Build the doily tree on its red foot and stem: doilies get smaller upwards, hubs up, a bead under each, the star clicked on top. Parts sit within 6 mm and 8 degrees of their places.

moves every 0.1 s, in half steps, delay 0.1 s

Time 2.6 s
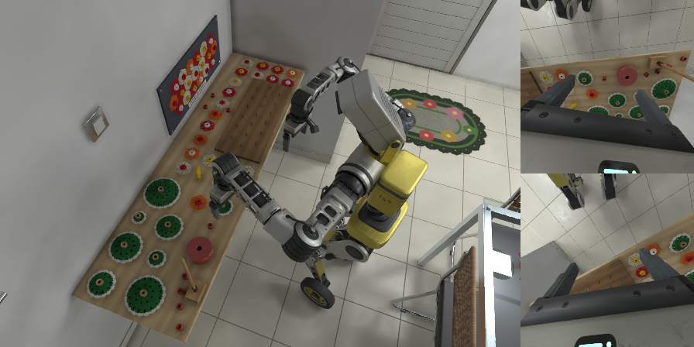C555 R542760469500600500437500423110e587716523 L482747389500600500437500422110e532705339

hold
B502500504
B506500513
B512500527
B518501541
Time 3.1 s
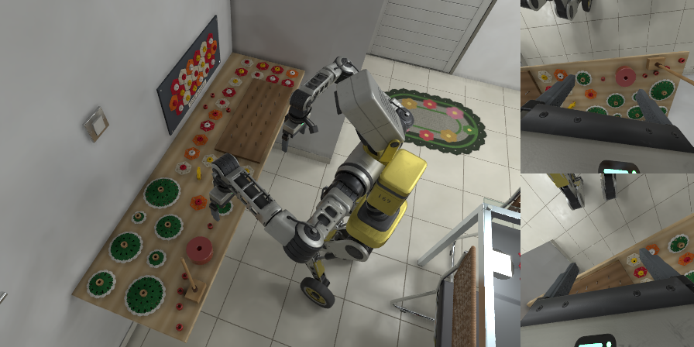C555 R540760468500600500439500421110e585716523 L482747386500600500439500421110e533705338

R498500499 L499500497 B524501552
B528502562
B532502569
B534502574
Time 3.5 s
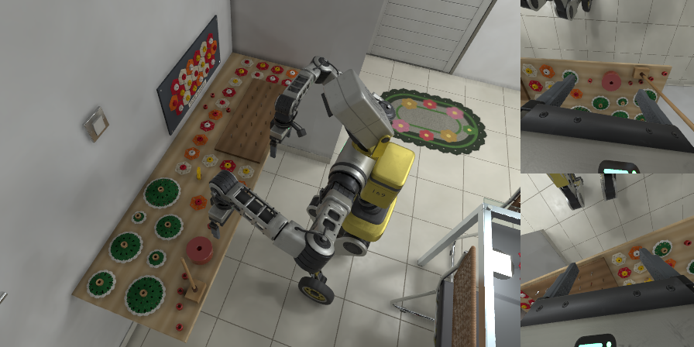C555 R525760461500600500452500412110e564716523 L481747371500600500453500412110e539705332

L501502498 B534502576
B534502576
R501500498 L501500498 B533502573
B530502567
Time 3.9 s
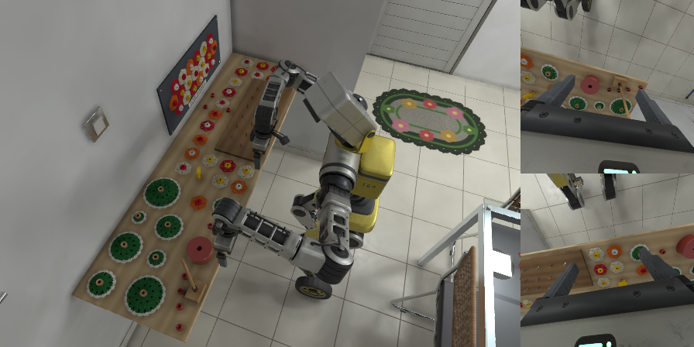C555 R508760447500600500473500404110e531716517 L485747350500600500473500404110e550705325

B526502559
B522502549
B517501537
L499500502 B511500524
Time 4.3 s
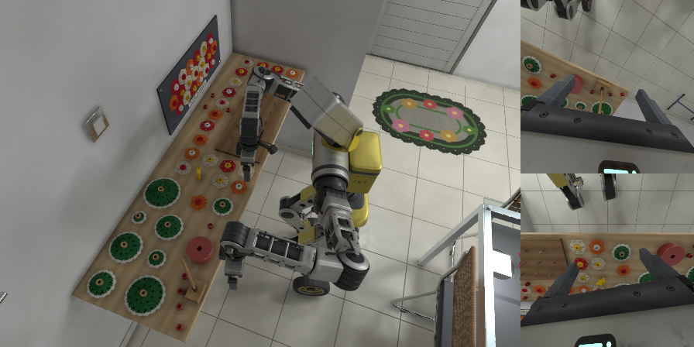C555 R497760435500600500490500401110e507716507 L491747335500600500490500401110e560705322

B505500511
R501500503 L498498504
hold
hold
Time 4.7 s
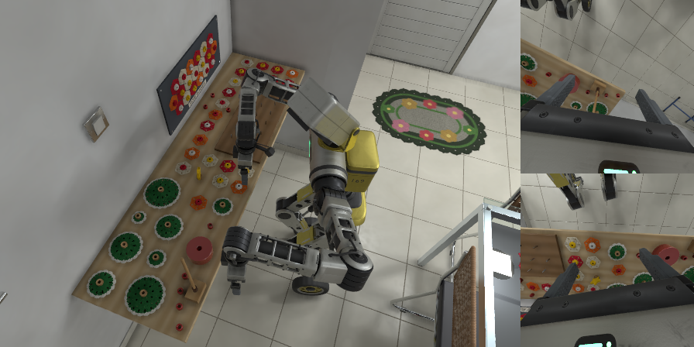C555 R495760433500600500493500400110e501716503 L492747333500600500493500400110e562705321

hold
hold
R500500500500500500460 L505506507500492496460
R498502504500502500460 L513510515501482489460
R493508523499512497460 L518516522499474484460
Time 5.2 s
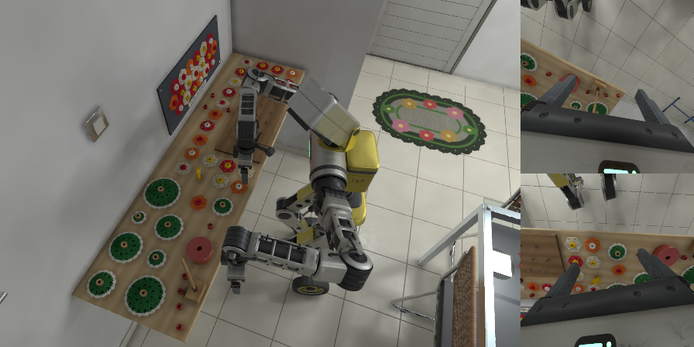C555 R495760433500600500493500400089e501716504 L492747333501600500495500400092e562704321

R488514546499524493467 L522520527501468480467
R483518561498532490500 L522520531504466479500
R481520569498536490500 L523520530504466479500
R479522572496538489500 L521522529505466480500
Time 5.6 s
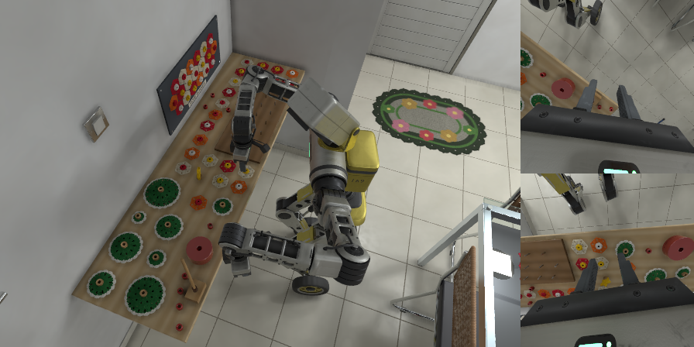C555 R493762441504600499477500403037e501719512 L496751339514599503517500401037e559701324

R479522572496538491500 L521522529507466481500
R479522572496538491500 L521520529507466481500
R479522572496538491500 L522520527509466482500
R478522572496538491500 L521520529511468483500
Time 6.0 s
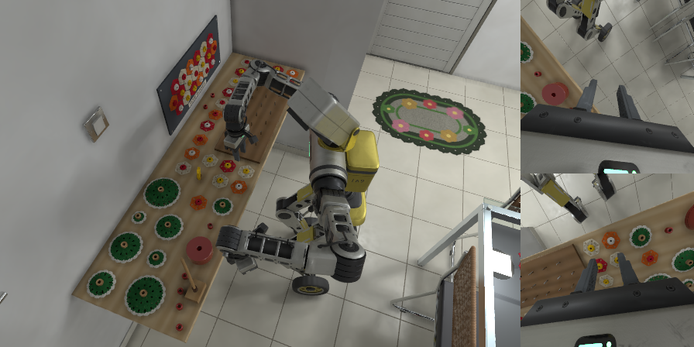C555 R488767456510599494451499413037e505724527 L501756345526596512541500409037e557699325

R478522572495538493500 L521522529511468483500
R478522572493538492500e538516562 L520522528513466482500e504502497
R478522574493538492500 L520520528514466485500
R477520573492538494500 L521520526514466485500
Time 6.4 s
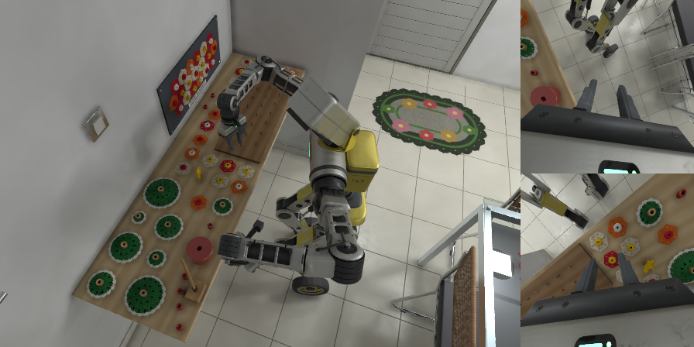C555 R484772472514598486429500430037e512729541 L505760351534590527563500422037e557700324

R477522573492538494500 L522520527514466485500
R477522573491538496500 L520520528515466487500
R477522573491538496500 L520520528517466488500e529522487
R477520573493538496500 L521522526519466489500e532528485
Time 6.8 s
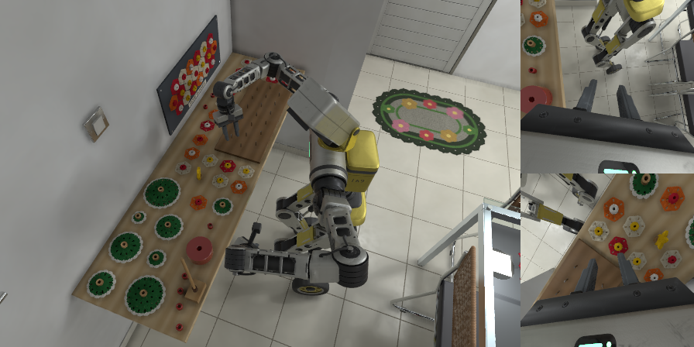C555 R479777488513596475412500453037e521734553 L510765357534583545580500440037e561703322

R477522573491538496500 L519522525518468491500e536518491
R478522574490538497500 L516518521515472492500e531514496
R478524576489538499500 L513514518512478495500e530516495
R477522573491538500500 L508508511508486497500e520510496
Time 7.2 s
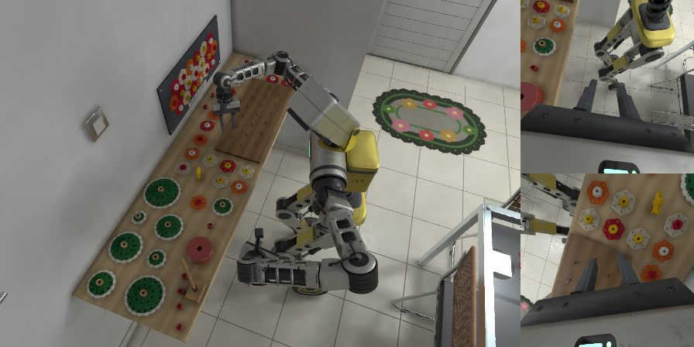C555 R474781503507594466402500480037e531737560 L514769362526573563592500461037e568707320

R477522573491538500500 L504504504e509500500
R478522576491538500500 Le502500501
R478522576490538502500
R478522574490538502500
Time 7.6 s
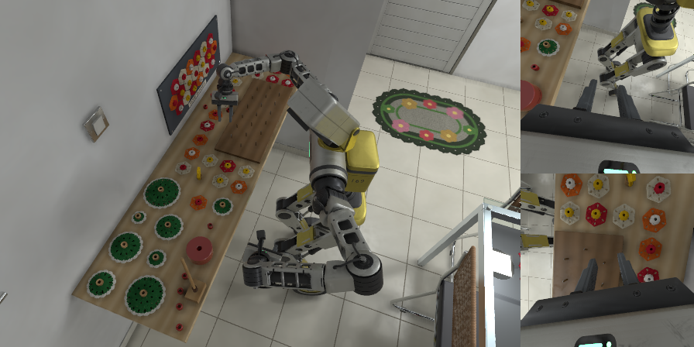C555 R469786520496591459400500508037e539740565 L515770364523571567594500467037e571708320

R478522576490538502500
R478522576489538504500
R478520576491538504500
R478520576493538505500
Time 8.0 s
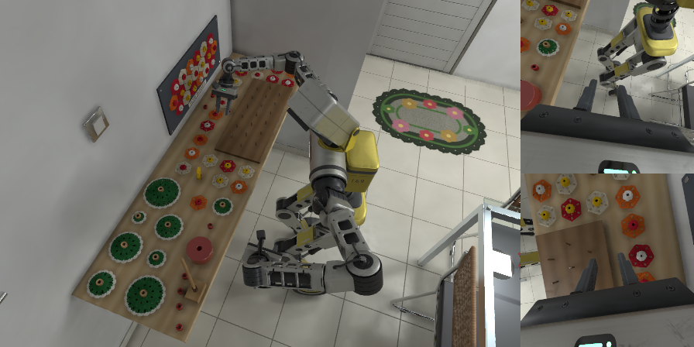C555 R464791536483587454407500536037e545742567 L515770364523571567594500467037e571708320

R478522576493538505500
R477522578490538506500
R477522578492538507500e507502504
R478522576494538508500
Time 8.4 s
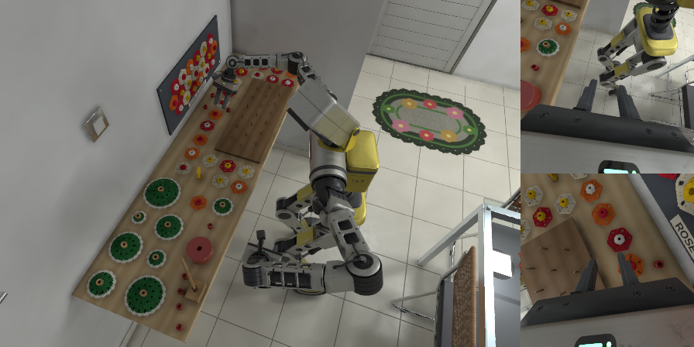C555 R459795552467583456420500560037e549744569 L515770364523571567594501467037e571708320

R478522576494538508500
R479524577494540508500
R479522577494538508500
R479522577496538509500
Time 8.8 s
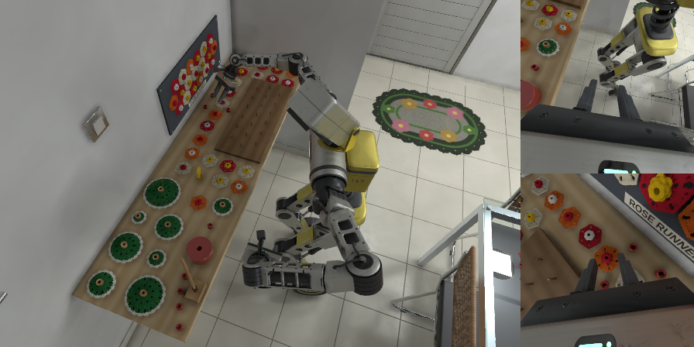C555 R454800569451579464441500581037e550745569 L515770364523571567594500467037e571708320

R479522577496538509500
R479522577497538510500
R480520575497538510500
R483518561498530508500
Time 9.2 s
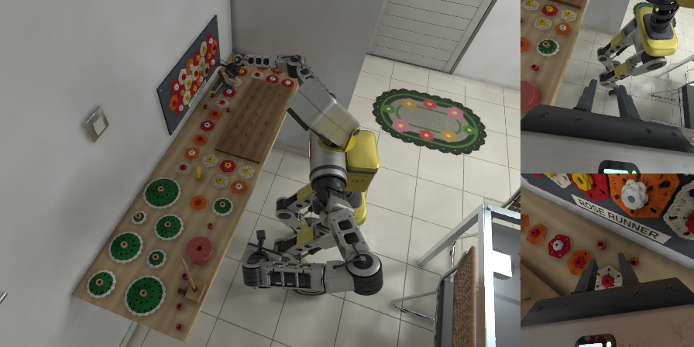C555 R450805585437574477465500594037e548749568 L515770364523571567594500467037e571708320

R487512543499522506500
R495506524500512504500
R497502510
R499502502500502500500
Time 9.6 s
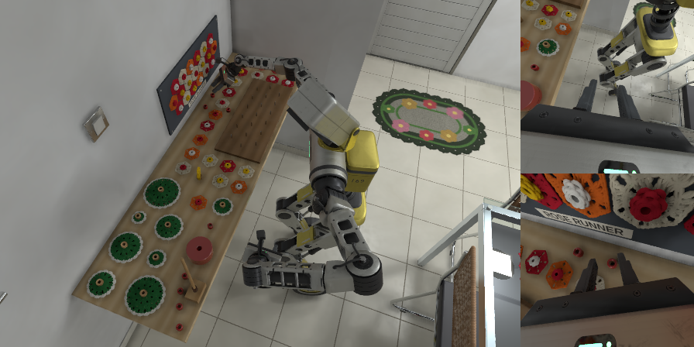C555 R448808595430571487482500598037e546751567 L515770364523571567594500467037e571708320

hold
hold
hold
hold
hold
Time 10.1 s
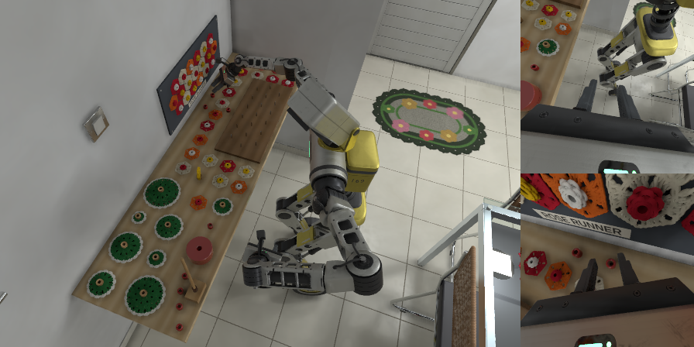C555 R448808596430571488483500599037e546751567 L515770364523571567594500467037e571708320

hold
R493514501
R485530499500500500497
R483540498 L500500500
R487538498502500501497
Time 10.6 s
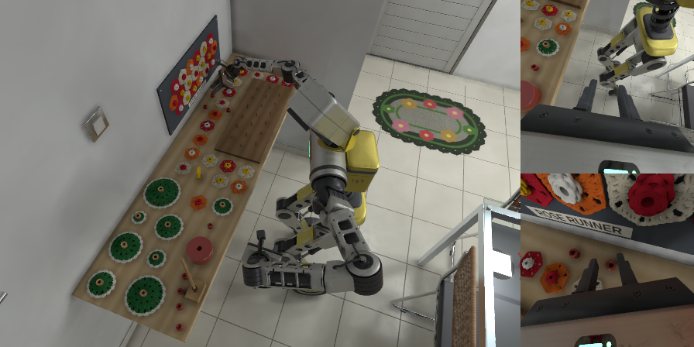C555 R446812595430571487482500598034e543753565 L515770364523571567594500467037e571708320

R492530498
R496520500500500500497
R497512501
R500506500500500500497
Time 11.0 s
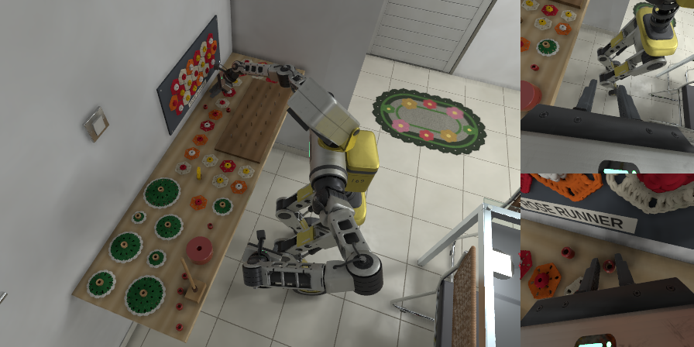C555 R444818595430571488482500598028e539757562 L515770364523571567594500467037e571708320

R500502500
R500502500500500500497
hold
R500500500500500500497
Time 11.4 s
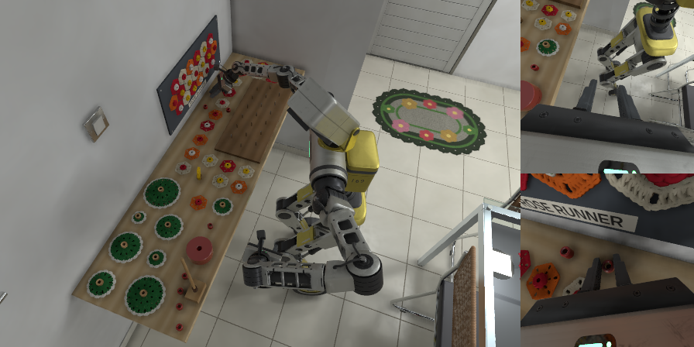C555 R444818595430571488482500598022e538758562 L515770363523571567594500467037e571708320

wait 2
R500492500
R500478500500500500497
R504450497
R510428489500498500500
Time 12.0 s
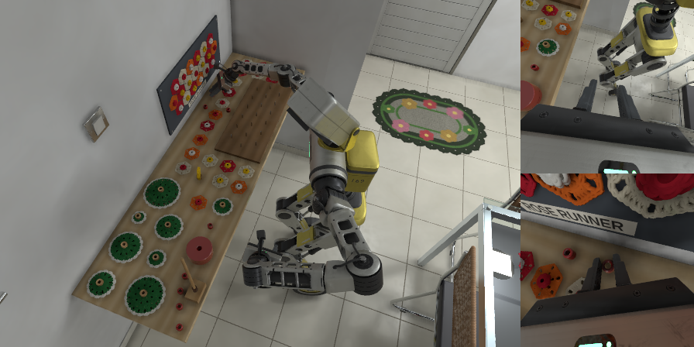C555 R444815595430571488482500598022e539757563 L515770364523571567594500467037e571708320

R527434464500490500500
R545452437500484500500
R559468418500480500500
R564476407500478500500
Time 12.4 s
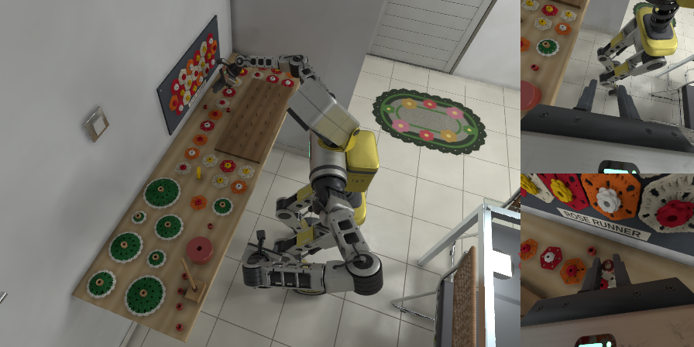C555 R451803586431571483475499597022e552748569 L515770364523571567594500467037e571708320

R568480404498476499500
R569480403498476499500
R569478403498476499500
R569480403500474500500
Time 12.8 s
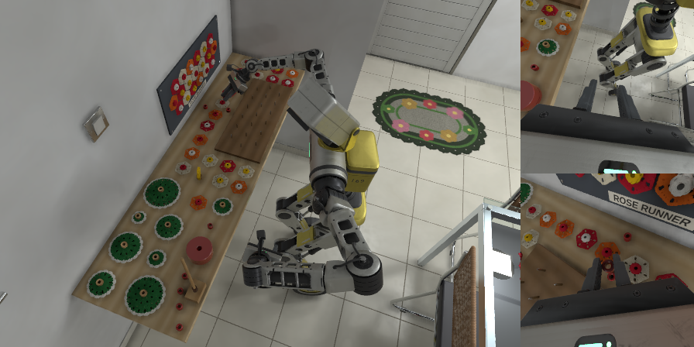C555 R465798566435571472460500591022e569742572 L515770364523571567594500467037e571708320

R568480404500474500500
R568480404500476500500e554486496
R567480406498476499500e549492496
R563480411498476499500
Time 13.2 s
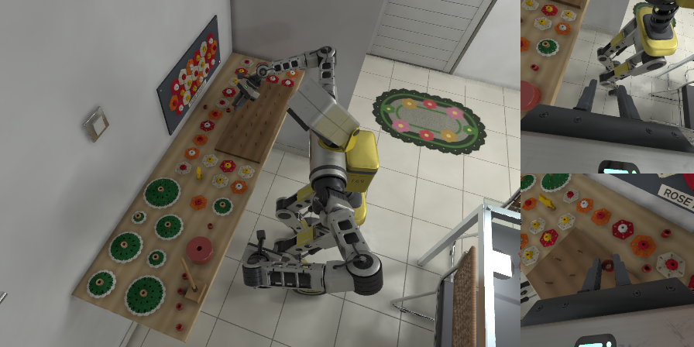C555 R480794545441571461444499583022e581738571 L515770364523571567594500467037e571708320

R548484430498482499500
R535492453500488500500
R517496475500492500500
R507498490
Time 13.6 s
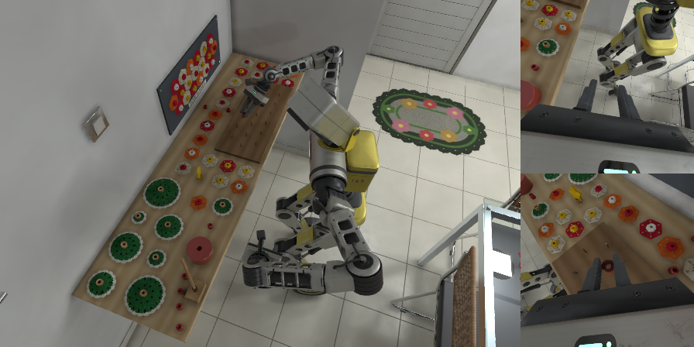C555 R490791532446571455435499576022e589737570 L515770363523571567594500467037e571708320

hold
R500500500
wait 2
R500500500 B500500502
B500500508
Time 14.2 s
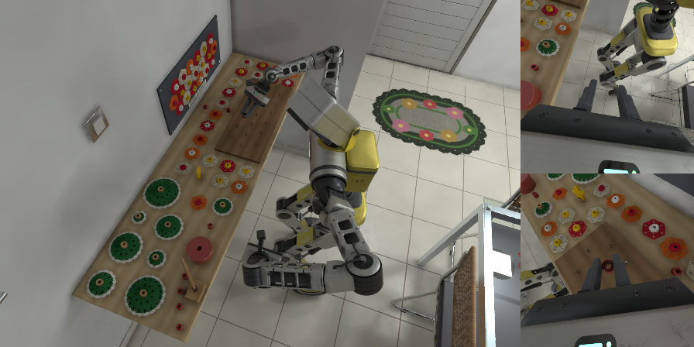C555 R490790532446571454434500576022e589737570 L515770363523571567594500467037e571708320

B500500517
B500500527
R498500499 L501500498 B500500536
L501500498500498500500 B500500544
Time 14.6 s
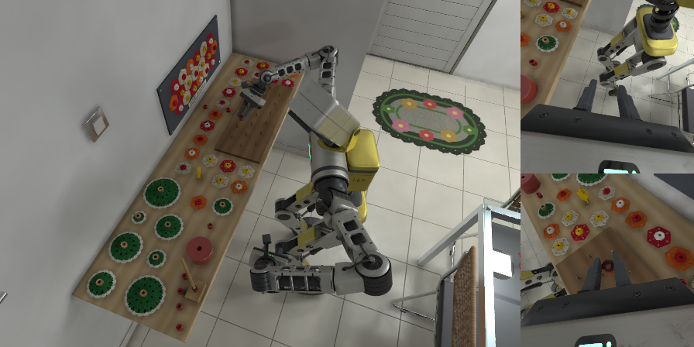C555 R485790526449571451430500571022e583736570 L520770360519571568596500472037e576708319

B500500552
B500500559
R501500498 B500500565
B500500570
